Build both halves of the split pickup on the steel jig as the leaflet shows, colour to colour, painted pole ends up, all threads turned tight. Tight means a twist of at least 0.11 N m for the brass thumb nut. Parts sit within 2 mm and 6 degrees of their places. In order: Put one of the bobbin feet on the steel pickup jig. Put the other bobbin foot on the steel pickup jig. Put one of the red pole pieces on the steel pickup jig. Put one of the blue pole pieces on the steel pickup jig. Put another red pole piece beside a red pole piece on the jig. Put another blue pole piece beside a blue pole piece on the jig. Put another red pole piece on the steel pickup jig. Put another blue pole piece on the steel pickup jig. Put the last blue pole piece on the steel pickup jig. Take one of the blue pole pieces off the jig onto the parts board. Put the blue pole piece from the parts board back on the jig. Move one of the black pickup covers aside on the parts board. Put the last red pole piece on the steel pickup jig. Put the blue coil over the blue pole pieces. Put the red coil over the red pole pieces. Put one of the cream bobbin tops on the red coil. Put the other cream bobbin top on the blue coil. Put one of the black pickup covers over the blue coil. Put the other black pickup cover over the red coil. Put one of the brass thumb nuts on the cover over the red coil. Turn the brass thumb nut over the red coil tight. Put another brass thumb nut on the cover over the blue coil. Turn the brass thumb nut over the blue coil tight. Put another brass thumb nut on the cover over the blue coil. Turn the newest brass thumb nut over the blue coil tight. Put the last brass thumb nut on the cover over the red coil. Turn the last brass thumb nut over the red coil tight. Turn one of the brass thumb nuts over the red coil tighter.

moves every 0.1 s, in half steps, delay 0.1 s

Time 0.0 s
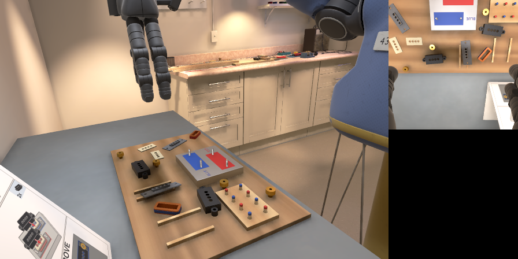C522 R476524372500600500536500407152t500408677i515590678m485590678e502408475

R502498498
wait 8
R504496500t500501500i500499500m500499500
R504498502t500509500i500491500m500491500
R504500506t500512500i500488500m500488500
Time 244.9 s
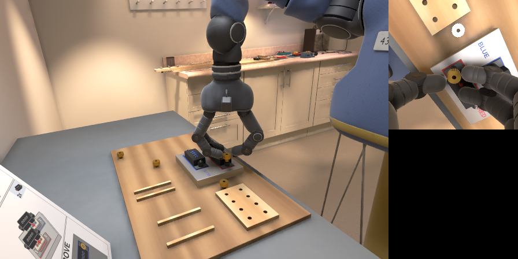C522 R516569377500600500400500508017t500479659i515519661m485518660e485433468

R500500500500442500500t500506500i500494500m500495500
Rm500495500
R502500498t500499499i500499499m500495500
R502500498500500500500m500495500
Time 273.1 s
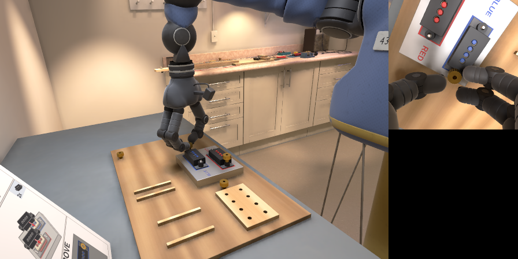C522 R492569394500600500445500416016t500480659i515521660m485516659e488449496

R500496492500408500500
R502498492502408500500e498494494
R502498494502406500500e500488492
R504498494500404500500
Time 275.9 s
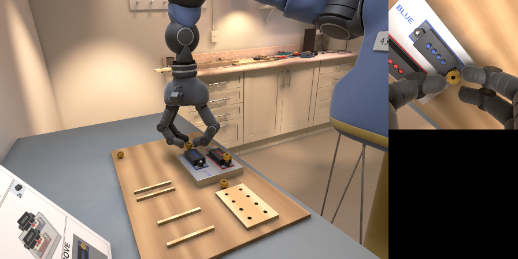C522 R494569394500600500403500523016t500479659i515519660m485518660e491437492

R502500500500486500500t500501500i500495500m500495500
Rt500499500i500500499m500495500
Ri500500499m500495500
Rt500499500m500495500
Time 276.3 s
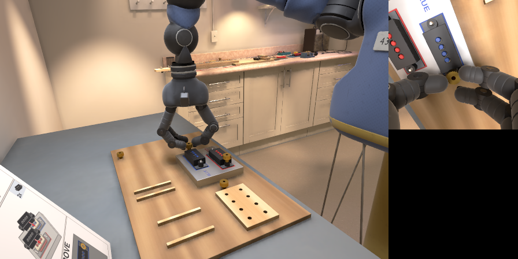C522 R493570394500600500400500502010t500481659i515516660m485512660e491437492

Rt500501499i500499500m500501500
R504496498500512500500t500504498i500497499m500500499
R506496498500548500500t500507497i500494498m500497498
R506498496500580500500i500495498m500497498e498508506
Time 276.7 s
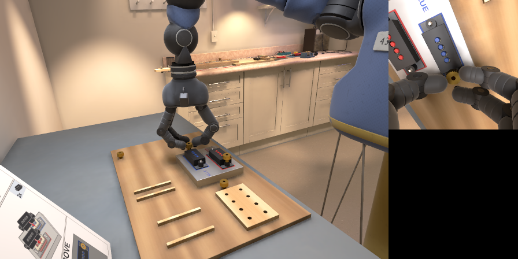C522 R493570394500600500400500506009t500482658i515516660m485510660e491437492

R506498496500592500500i500494497m500497498
R506498496500592502500t500506497i500494497e496512504
R506498496500592502500t500507496i500493497m500498499
R504498494500592500500t500509495i500492496m500497498e496510502
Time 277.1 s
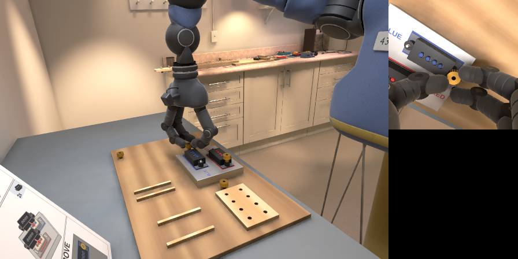C522 R495570394500600500425500566005t500483658i515515660m485506657e490438492

R504498494500594500500i500491495
R502496494500594500500e498508502
R502496494500594500500t500510495i500489496m500497500
R502496494500592500500i500489495e496512504
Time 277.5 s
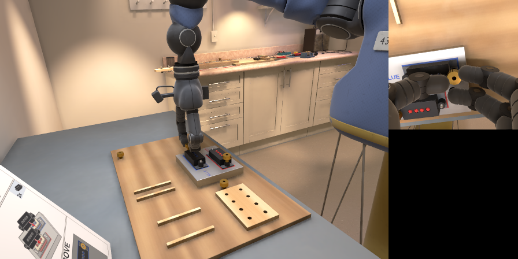C522 R495570393500600500486500599004t500484658i515515660m485504656e489440491

R500498496500592500500t500511495
R500498496500592502500i500488495e498508502
R500498496500594502500
R500498498500594500500e498510504
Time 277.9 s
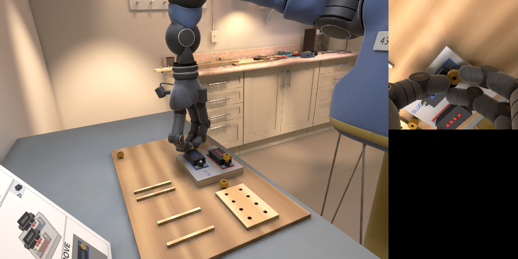C522 R495570391500600500554500584002t500484658i515516660m485501656e488441491

R498498498500592500500
R498498498500594500500e496512506
R498498500500598500500
R498498500500596500500e498512508
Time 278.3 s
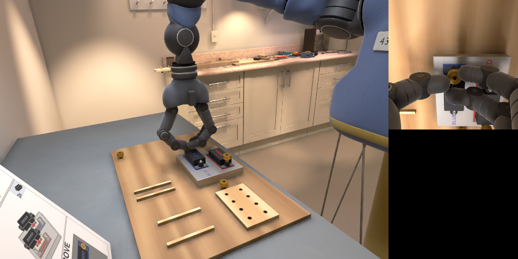C522 R494570391500600500596500528002t500484659i515516661m485501656e488443491

R500498500500596500500
R500498502500596500500e500514510
R500498502500596500500
R500498502500598500500e500510510
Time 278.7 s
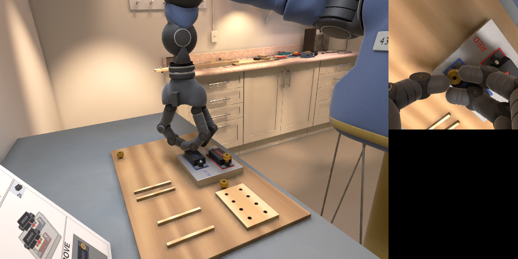C522 R492570391500600500590500456001t500485659i515516661m485501656e487445491

R502498502498596500500
R502498502500596500500e499514514
R502498502500596500500
R504498502500594500500e499512512
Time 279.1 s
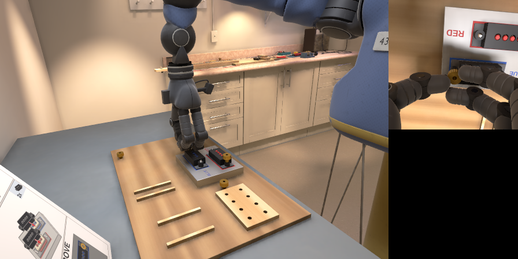C522 R492570392500600500536500407001t500485659i515516661m485501656e487447493

R504498502498592500500
R504498502500592500500e501508512
R504498502500592500500i500487493m500499500
R506498500500592500500e499514512
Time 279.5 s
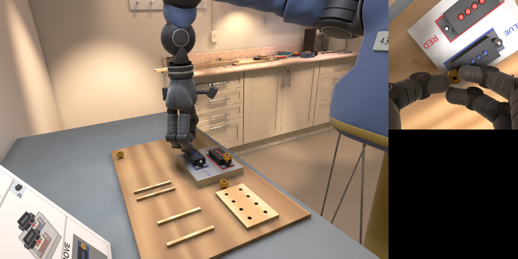C522 R492570394500600500465500406001t500485659i515516661m485501656e487449495

R506498500498594500500
R506498500500584500500t500507496i500491495e500512510
R504498500500548500500t500502499i500497499
R502496498500516502500t500499500i500501500m500501500
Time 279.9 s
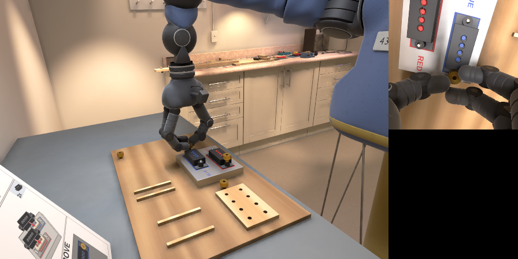C522 R493570394500600500412501453001t500484659i515516661m485500656e487451496

Rt500498500i500502500m500503500
R500496498500490500500t500497499i500503499m500505500
R500496496500456500500t500496500i500504500m500507501e502496502
R500496496500422500500t500495500i500504500m500513503
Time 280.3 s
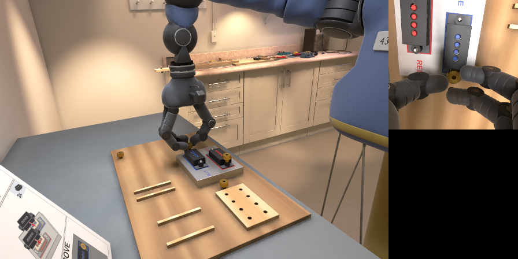C522 R492569394500600500412500453006t500482659i515518661m485503656e487451496

R500494496500410500500t500498500i500500499m500512503e504494500
R498496494500408500500t500501499m500509502
R498496494500408500500m500505501
R502498494502406500500i500499500e498494496
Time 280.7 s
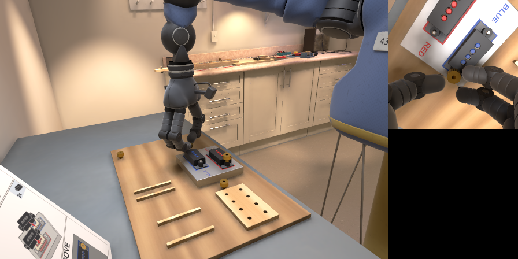C522 R492569393500600500458500409017t500479659i515520660m485516659e488449495

R502498494502406502500m500501501
R504496492500406502500e500496496
R504498494500406500500e502494498
R504498494500406500500
